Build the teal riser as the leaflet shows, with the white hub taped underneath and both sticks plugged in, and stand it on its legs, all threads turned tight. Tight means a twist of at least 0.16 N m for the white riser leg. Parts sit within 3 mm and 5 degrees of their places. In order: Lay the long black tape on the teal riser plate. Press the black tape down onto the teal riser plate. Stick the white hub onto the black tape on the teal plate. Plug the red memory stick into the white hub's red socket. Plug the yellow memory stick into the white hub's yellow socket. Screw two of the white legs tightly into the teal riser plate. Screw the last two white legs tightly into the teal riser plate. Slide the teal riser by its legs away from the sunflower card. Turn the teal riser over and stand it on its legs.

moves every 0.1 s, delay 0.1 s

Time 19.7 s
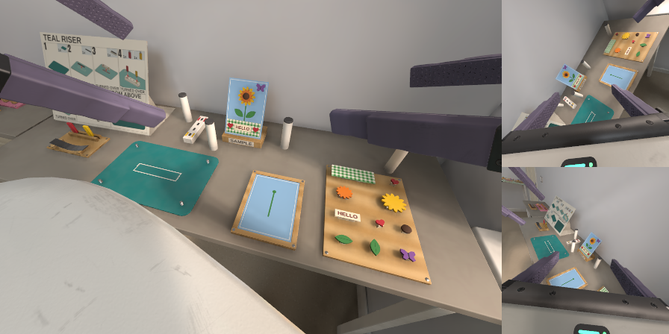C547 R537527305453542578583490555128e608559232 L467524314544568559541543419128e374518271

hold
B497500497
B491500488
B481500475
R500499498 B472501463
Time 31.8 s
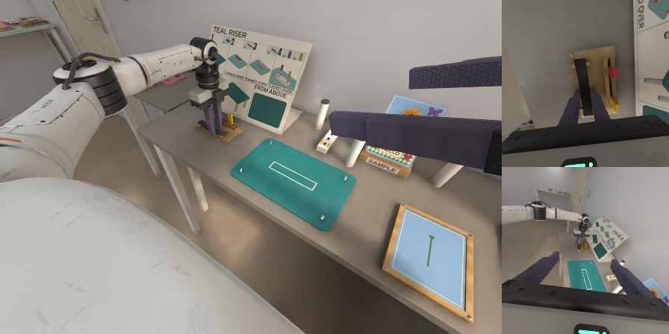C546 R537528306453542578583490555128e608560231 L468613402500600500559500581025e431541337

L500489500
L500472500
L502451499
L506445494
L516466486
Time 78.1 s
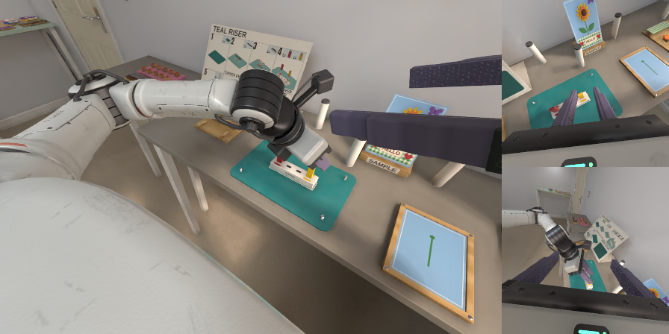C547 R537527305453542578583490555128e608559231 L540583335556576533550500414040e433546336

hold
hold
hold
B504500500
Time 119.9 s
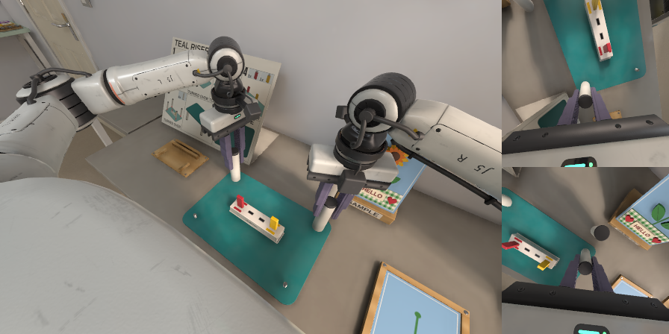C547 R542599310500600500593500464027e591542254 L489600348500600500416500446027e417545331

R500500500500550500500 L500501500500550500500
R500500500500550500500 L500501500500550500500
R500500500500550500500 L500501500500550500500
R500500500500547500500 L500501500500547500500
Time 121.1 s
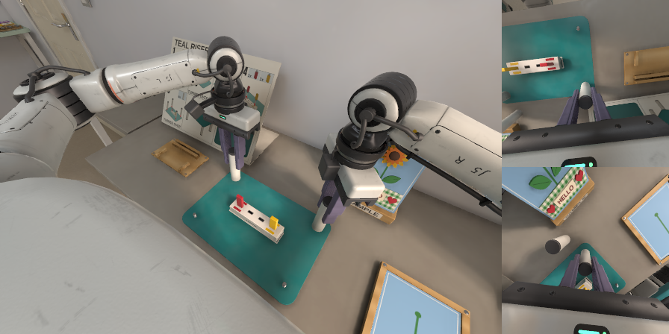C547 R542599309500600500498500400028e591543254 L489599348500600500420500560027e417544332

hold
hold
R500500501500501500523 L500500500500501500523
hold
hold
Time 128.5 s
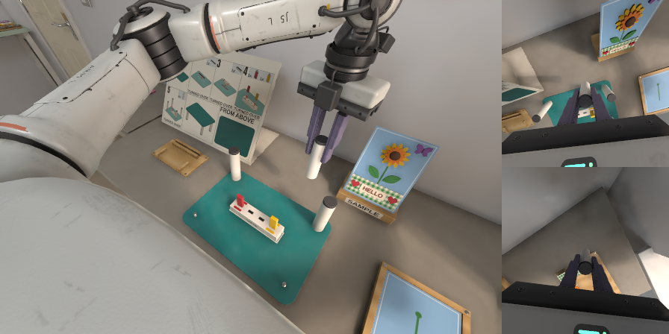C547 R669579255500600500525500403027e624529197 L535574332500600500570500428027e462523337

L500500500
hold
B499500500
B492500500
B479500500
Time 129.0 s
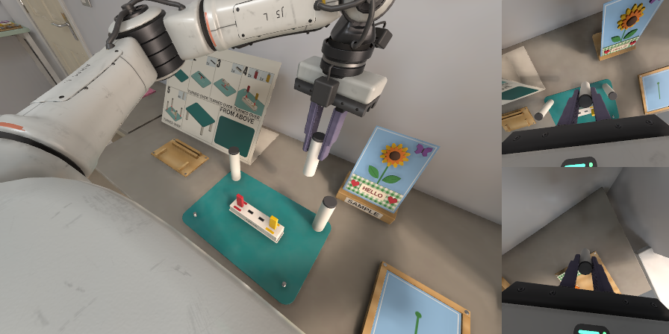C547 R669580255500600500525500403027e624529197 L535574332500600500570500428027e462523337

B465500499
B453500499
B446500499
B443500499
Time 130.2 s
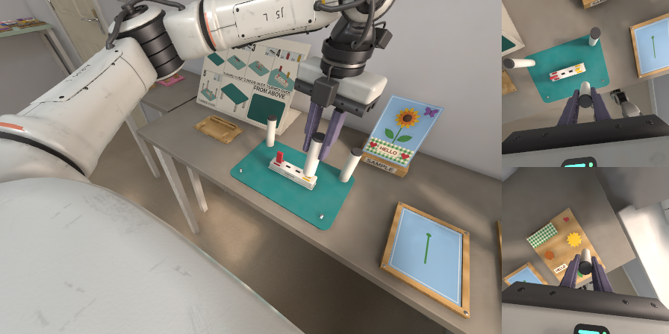C546 R669579255500600500525500403027e624529197 L535574332500600500570500428027e462523338

hold
hold
hold
hold
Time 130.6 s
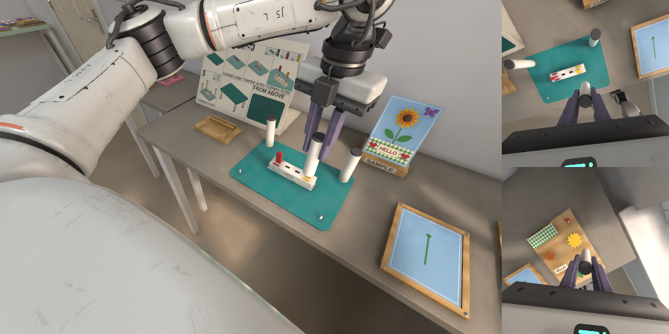C547 R669580255500600500525500403027e624529197 L535574332500600500570500428027e462523337

R494500503500494500500 L495501502500494500500
R487500506500487500500 L490503505500487500500
R481501509500480500500 L485504508500480500500
R477501511500475500500 L482505509500475500500
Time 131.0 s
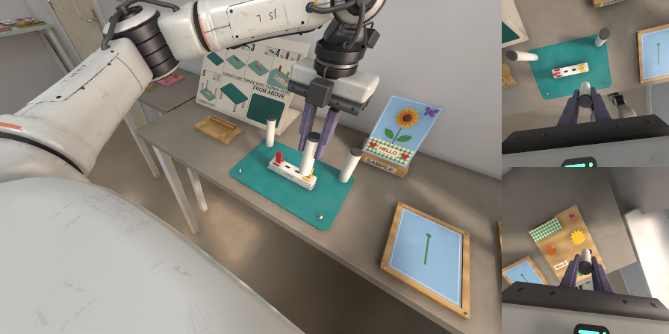C547 R664580258500600500542500409027e624529196 L531575334500600500582500443027e458524338

R473501513500471500500 L480506510500472500500
R470501514500469501500 L477507512500469500500
R469502515500468501500 L476507513500467500500
R469502515500467501500 L476507512499467500500
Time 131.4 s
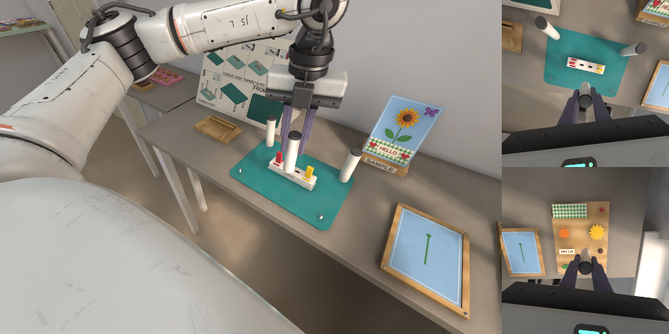C547 R651580264500600500579500439027e624530196 L521578339501600500599500486027e448526339

R469502515500467500500 L476507512500467501500
R469501515500467500500 L476507512500467501500
R469501515500467501500 L476507513500467500500
R469501515500467501500 L476507513500467500500
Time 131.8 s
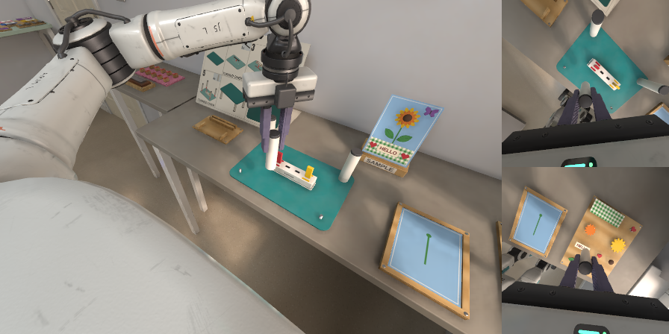C547 R637581271500600500599500486027e624531199 L511581344500600500593500536027e437528338

R470502515500467500500 L476507512500467500500
R470502515500467500500 L476507512500467500500
R469502515500467501500 L476507512500467501500e478499494
R469501515500468501500e497498514 L477507512500468501500
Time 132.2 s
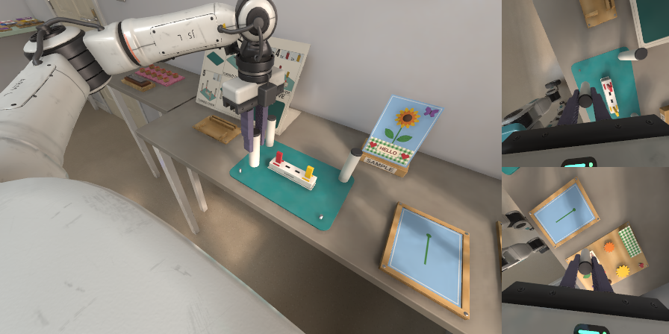C547 R623582277500600500593500537027e623532204 L500584350500600500563500578027e427528336

R469501515500468500500e497496514 L480505511500472500500
R469501515501467500500 L483507509500477500500
R469502515500467501500 L489515505500486500500
R470503514500467501500 L495522502500494500500
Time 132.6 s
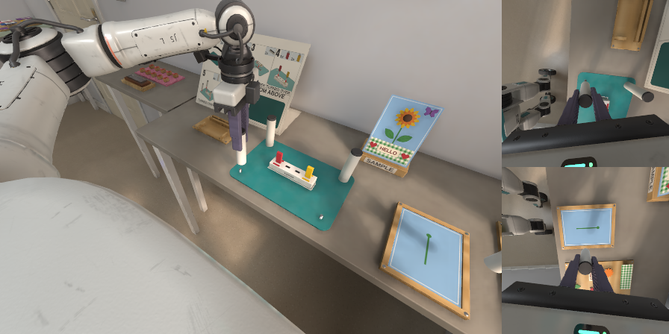C547 R609583284500600500563500577027e622531211 L493589354500600500533500594027e421530334

R470502515500467500500 L499515501500498500500
R469501515500467500500 L500505500
R469501515500467500500
R470502515500467501500
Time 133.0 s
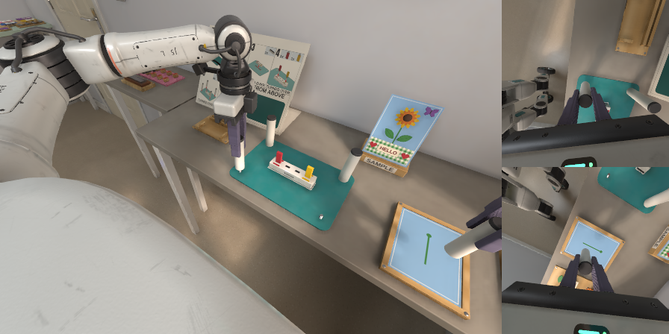C547 R596583291500600500517500599027e618531221 L492593354500600500531500595027e420531333

R470502515500467501500
R469501515501468500500
R469501515501468500500
R469501515500467500500
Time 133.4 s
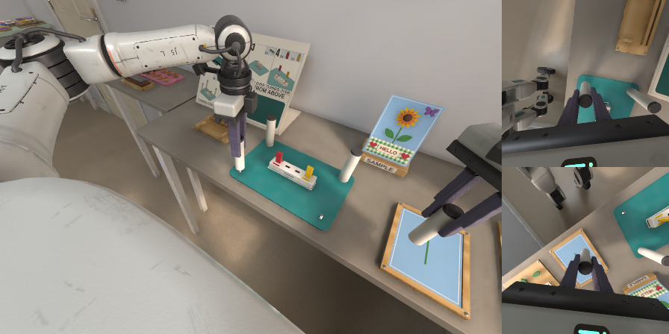C547 R582584297500600500467500594027e613532230 L492593354500600500531500595027e420531333

R470502515500467500500
R470502515501467500500
R469502514501467500500
R469501515500467500500
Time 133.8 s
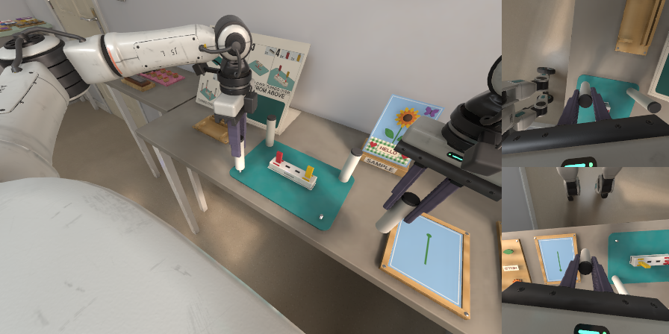C547 R568585304500600500425500566027e606532240 L492593354500600500531500595027e420531333

R470501515500467500500
R470501515501467500500
R470501515501467500500
R470501514500468500500
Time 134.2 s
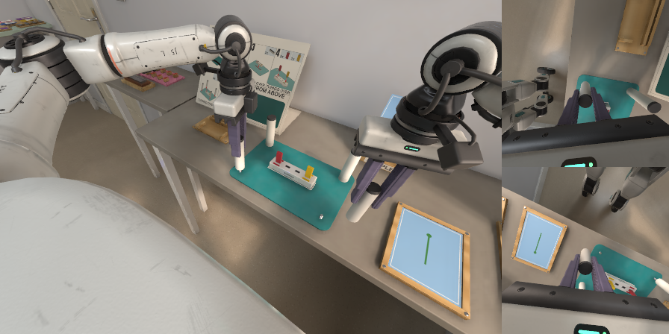C547 R554586310500600500402500520027e597531250 L492593354500600500531500595027e420531333

R473502513500472500500
R478504511501477500500
R487513507501485500500
R494521502500493500500
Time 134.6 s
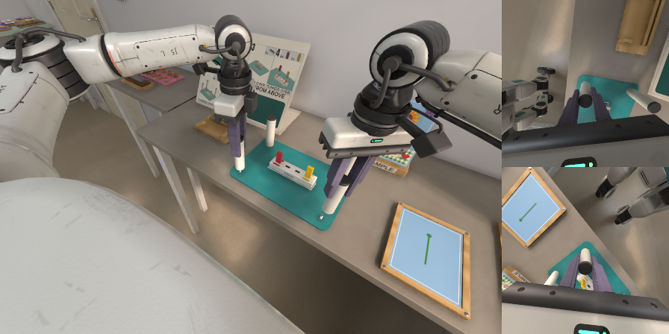C547 R545587315500600500401500487027e590531255 L492593354500600500531500595027e420531333

R498515500
R500505500
hold
hold
hold
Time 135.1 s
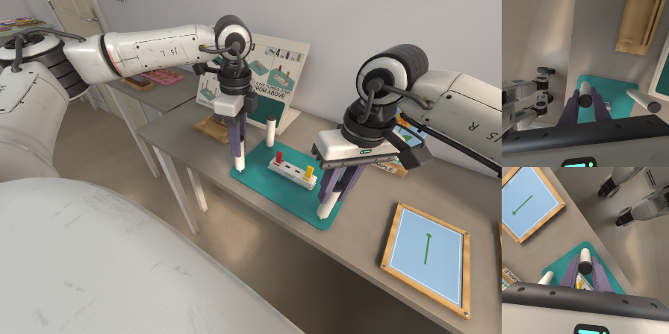C547 R544593315500600500401500484027e589534255 L492593354500600500531500595027e420531333

hold
R500502500 L500503500
R501504501 L500506501
R501505501 L500506501
R500504500 L501504500
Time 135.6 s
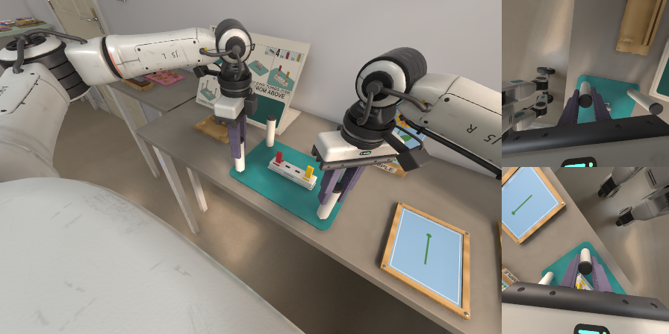C547 R545594315500600500401500484027e589535255 L492595354500600500531500595027e420532333

R500505500 L500504499
R500505500 L500505500
R500505500 L500505500
R500504500500503500500 L500504500500503500500
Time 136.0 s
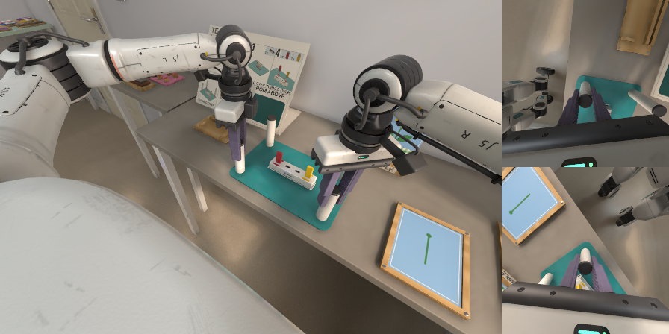C547 R545596315500600500401500484027e590536255 L492597354500600500531500595027e420533333

R500502500500521500500 L500502500500521500500
R500501501500541500500 L500502500500541500500
R499500501500549500500 L500502500500550500500
R500500501500551500500 L500502500500552500500
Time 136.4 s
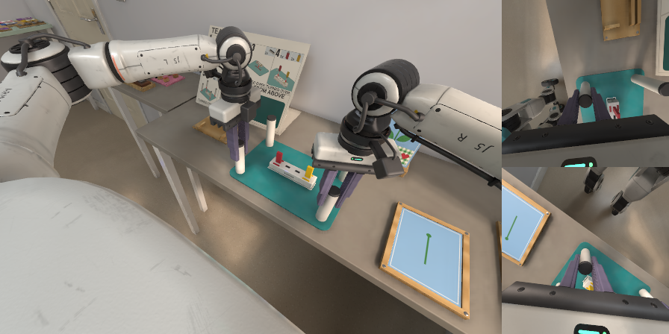C547 R545597315500600500406500534027e589536255 L492597354500600500574500567027e420533334

R500500501500551500500 L500502500500552500500
R500500501500551500500 L500502500500552500500
R500500501500551500500 L500502500500552500500e500499499
R500500501500551500500 L500502499500552500500
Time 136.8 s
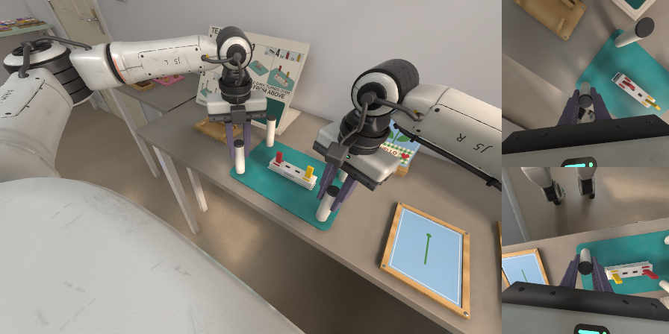C547 R544597315500600500458500591027e589537256 L492597354500600500600500495027e420534334

R500500501500551500500 L500502499500552500500
R500500501500551500500 L500502499500551500500
R500500501500551500500 L500502499500551500500
R500500501500551500500 L500502499500552500500e499498500
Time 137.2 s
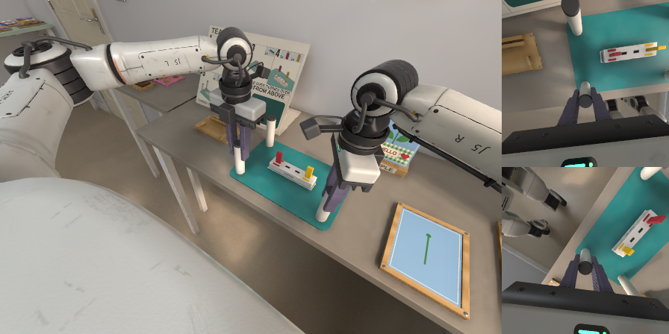C547 R544597315500600500534500594027e589537256 L493597354500600500568500426027e421534334

R500500501500551500500e500506499 L500502499500552500500
R501500501500551500500 L500502499500552500500
R501500501500551500500 L500502499500552500500
R501500501500550500500 L500502499500552500500
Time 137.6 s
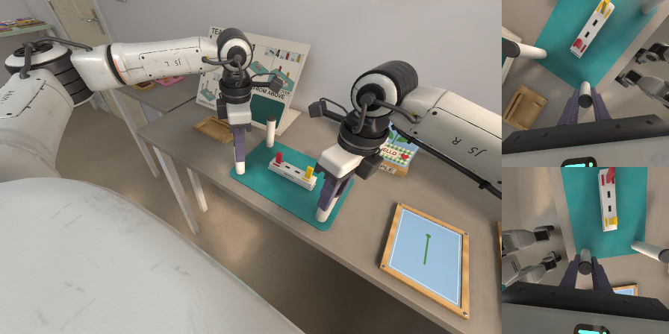C547 R545598315500600500586500551027e589539256 L493598354500600500505500400027e421534334

R501500501500551500500 L500502499500551500500e499498500
R501500501500551500500 L500502500500551500500
R501500501500551500500 L500502500500552500500
R501500500500551500500 L499502500500551500500
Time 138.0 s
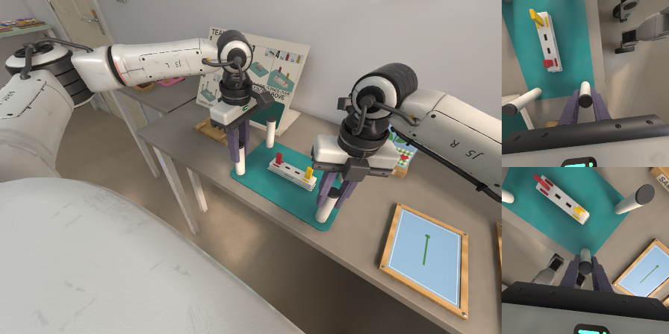C547 R545598316500600500597500476027e589541256 L493598354500600500433500426027e421534334

R500501500500551500500 L499502500500551500500
R500501500500551500500 L500502500500551500500
R500501500500551500500 L500502500500551500500
R500501500500551500500e500503500 L500502500500551500500e499498500
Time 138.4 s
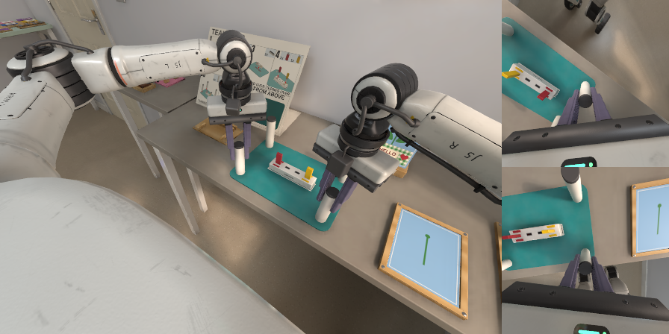C547 R545598316500600500543500410027e589542255 L493598354500600500400500504027e420535334

R500501500500551500500 L500502500500552500500
R500501500500551500500e499507500 L500502500500552500500
R500501500500551500500 L500502500500551500500
R500501500500547500500 L500502500500547500500
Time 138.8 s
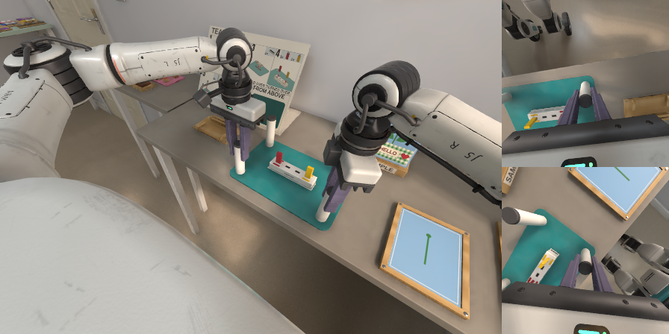C547 R545597315500600500467500406027e588543255 L492597354500600500433500574027e420534334

R500501500500529500500 L500502500500529500500
L500502500500510500500
hold
R500501500500500500500
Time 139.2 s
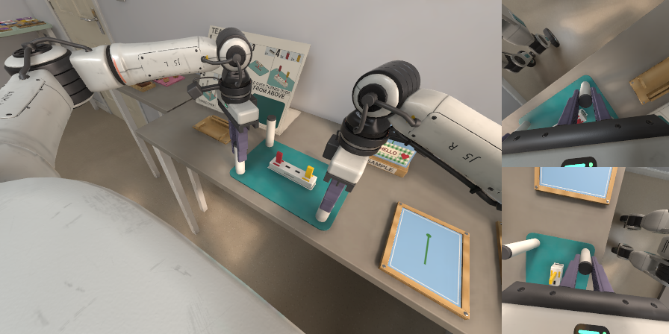C547 R545597315500600500444500417027e588544255 L492598354500600500454500589027e420534334

hold
L500500500500500500500
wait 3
R500501500500500500510 L500500500500500500510
R500501500500500500509 L500500500500500500509
hold
hold
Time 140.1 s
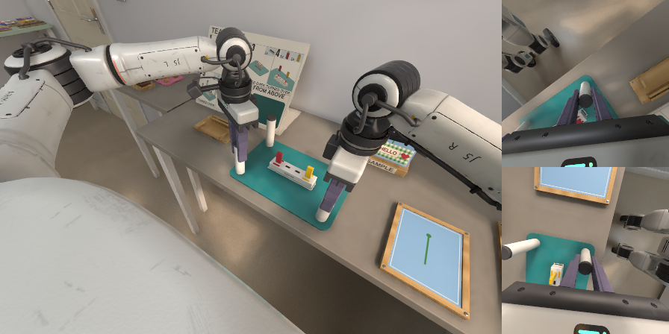C547 R545597315500600500444500417036e588544255 L492598354500600500455500589037e420534334

hold
hold
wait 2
R500500500500477500500 L500501500500477500500
R500500501500454500500 L500502500500453500500
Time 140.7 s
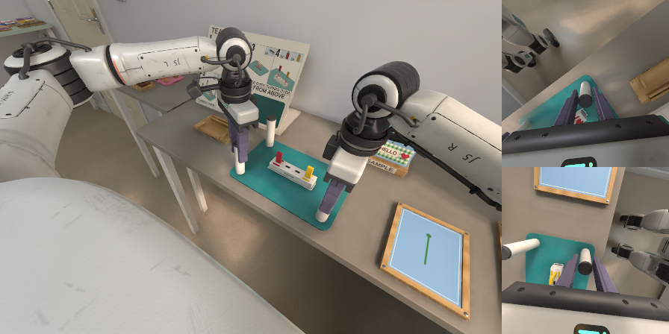C547 R545598315500600500448500414036e588544255 L492598354500600500450500587036e420534333

R500499501500447500500 L500502500500446500500
R500500500500446500500 L500501500500446500500
R500500500500446500500 L500500500500446500500
R500500500500446500500 L500500500500446500500e501497501
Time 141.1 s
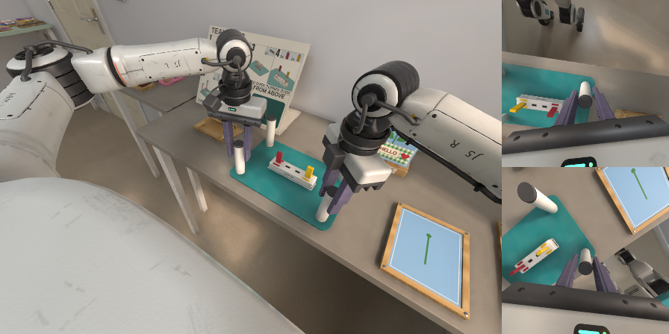C547 R545598315500600500536500407036e589541255 L492598354500600500401500512036e420535334

R500500500500446500500 L500500500500446500500
R501500500500446500500 L501500500500446499500
R500500500500446500500 L500500500500446499500
R500500500500446500500 L500500500500446500500
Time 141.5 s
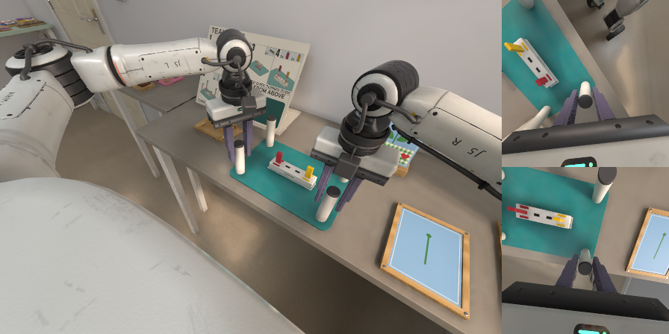C547 R545598315500600500593500464036e589540255 L492598354500600500424500435036e420535333

R500500500500446500500 L500500500500445500500
R500500500500446500500 L500500500500445500500e499498500
R500500500500446501500 L500500500500446500500
R500500500500446501500 L500500500500446500500
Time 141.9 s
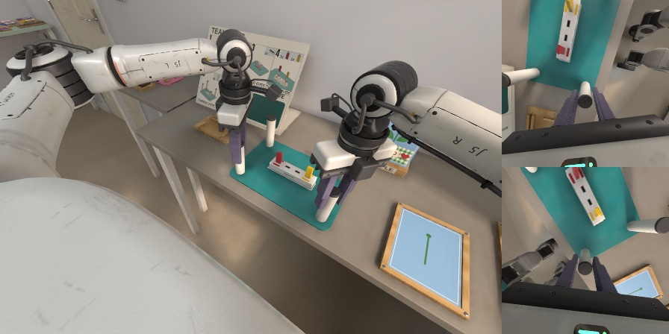C547 R545598315500600500589500545036e589538255 L492598354500600500497500400036e420535334

R500500500500446500500 L500501500500446500500
R500500500500446500500 L500500500500446500500
R500500500500446500500 L500500500500446500500e499498500
R501500500500446500500 L500500500500446500500
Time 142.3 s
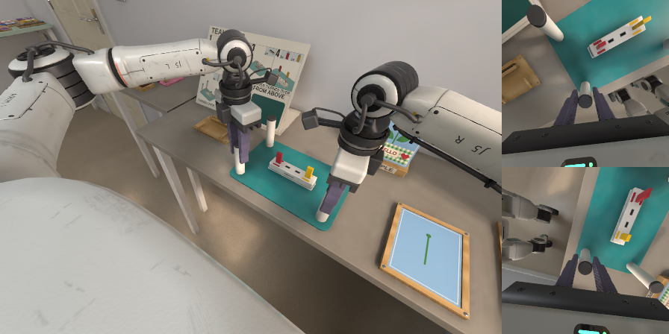C547 R545598315500600500527500596036e589537255 L492598354500600500572500431036e421535334

R500500500500446500500 L500500500500446500500
R500500500500446500500 L500500500500446500500
R500500500500446500500e500501500 L500500500500446500500
R500500500500446500500 L500500500500446500500e499497500
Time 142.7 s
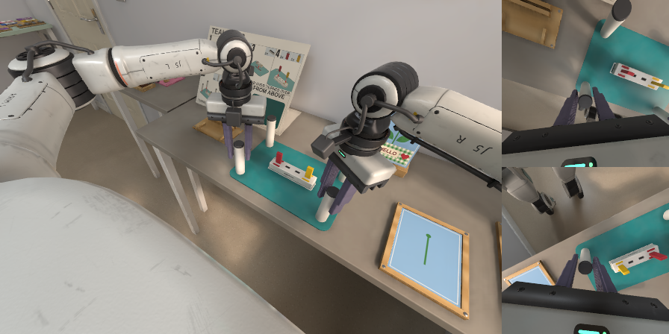C547 R545598315500600500447500585036e590537255 L492598354500600500600500506036e421536334

R500500500500446500500 L500500500500446500500
R500500500500449500500 L500500500500449500500
R500500500500469500500 L500500500500468500500
R500500500500490500500
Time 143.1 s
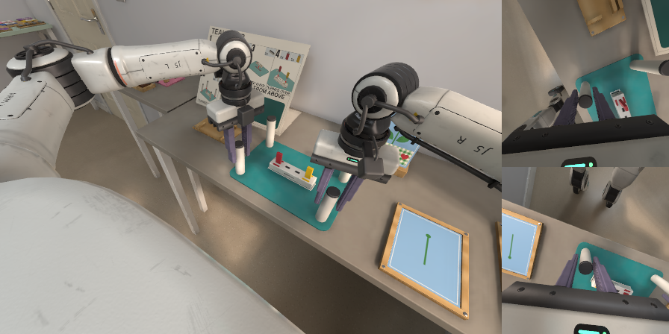C547 R545598315500600500406500535036e590537255 L492599354500600500575500566036e420535334

hold
R500500500500500500488 L500500500500500500488
hold
hold
hold
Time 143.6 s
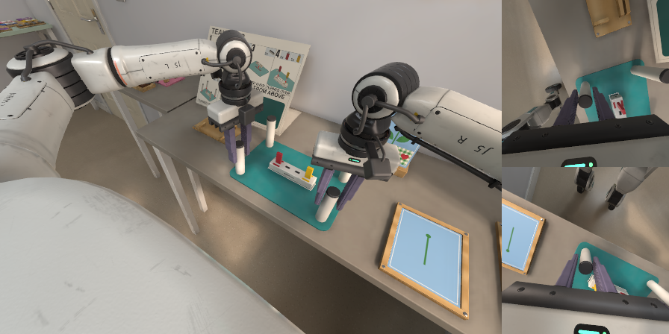C547 R545598315500600500405500531036e590536255 L492599354500600500572500569032e420535333

L500500500500500500495
R500500500500500500495
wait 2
R500500500500523500500 L500500500500524500500
R500500500500546500500 L500500500500547500500
R500500500500554500500 L500500500500553500500
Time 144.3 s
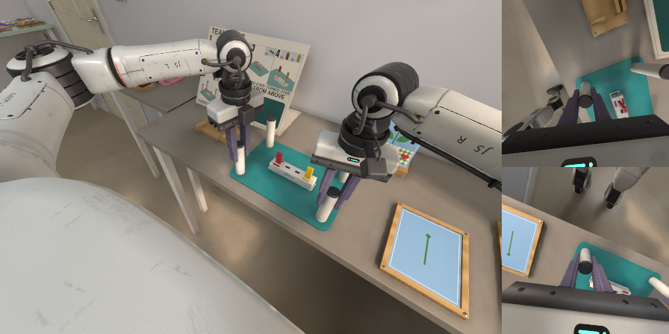C547 R545598315500600500416500554027e590537255 L492599354500600500587500549027e420536334

R500500500500554500500 L500500500500554500500e499498500
R500500500500554500500 L500500500500554500500
R500500500500554500500 L500500500500554500500
R500500500500554500500e499504501 L500500500500554500500
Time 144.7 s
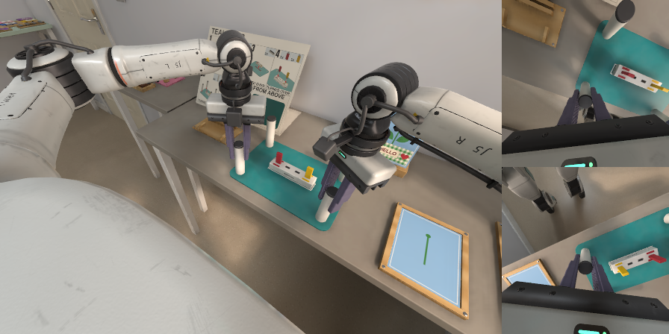C547 R545598315500600500472500596027e590537255 L492599354500600500598500479027e420535334

R500500500500555500500 L500500500500555500500e498498500
R500500500500555500500 L500500500500555500500
R500500500500554500500 L500500500500554500500
R500500501500554500500e499506500 L500500500500554500500
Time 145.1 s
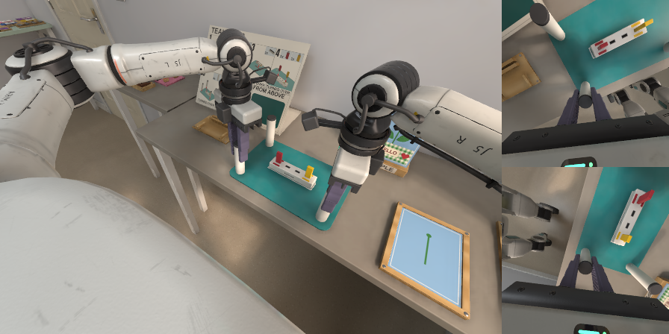C547 R545598315500600500561500579027e589538255 L493598354500600500541500409027e421535334

R500500501500554500500 L500500500500554500500
R500500501500554500500 L500500500500554500500
R500500501500555500500 L500500500500554500500
R500500501500555500500 L500500500500555500500e499498500
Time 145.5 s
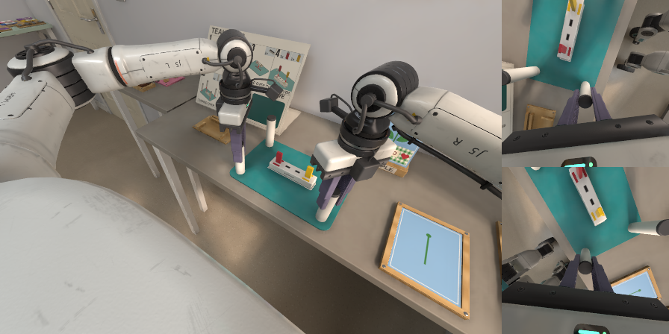C547 R545598315500600500600500508027e589540255 L493598354500600500461500408027e421535334

R500500501500554500500 L500500500500555500500
R500500501500554500500 L500500500500554500500
R500500501500554500500 L500500500500554500500
R501500501500554500500 L500500500500554500500
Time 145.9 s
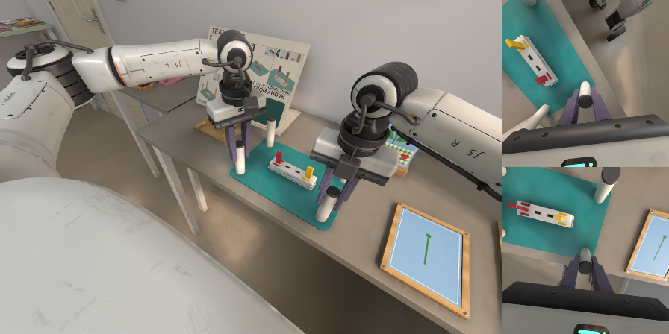C547 R545598315500600500580500440027e589540255 L493598354500600500409500458027e421535334

R501500501500555500500 L500500500500554500500
R501500500500555500500 L500500500500554500500e499498500
R501500500500554500500 L500500500500555500500
R501500500500554500500e498507501 L500500500500555500500
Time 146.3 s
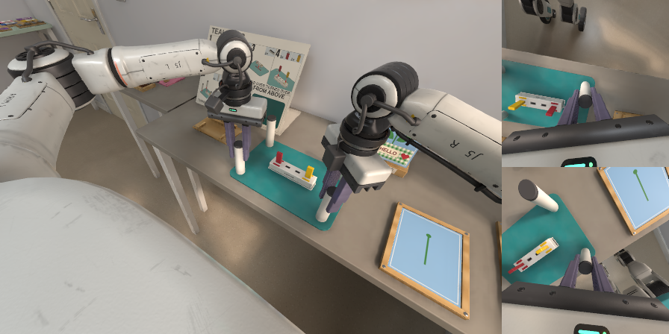C547 R545598315500600500499500400027e589542255 L493598354500600500412500548027e420535334

R501500500500551500510 L500500500500550500510
R501500500500531500509 L500500500500531500509
R500500500500510500500
hold
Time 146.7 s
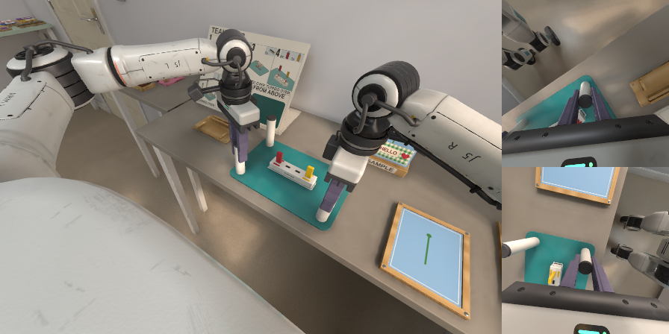C547 R545598315500600500443500418027e588544255 L493598354500600500454500589031e420535334

R501500500500500500500 L500500500500500500500
hold
hold
R499500500
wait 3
